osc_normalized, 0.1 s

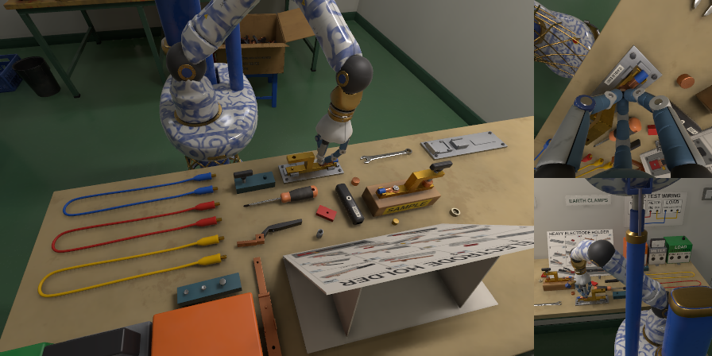R 361 341 49, 0 -8 -100, 98 20 -1, 3, tips 0 -10 147, 9 5 147, -8 5 147. Base. Camera 812 68 583, -61 14 -78, 22 98 1

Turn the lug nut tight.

[-0.001, 0.000, -0.006, -0.005, 0.025, 0.347, 0.95, 0.000, 0.000, 0.000, -0.001, -0.009, -0.005, 0.000, 0.000, 0.000, 0.000, 0.000, 0.000]
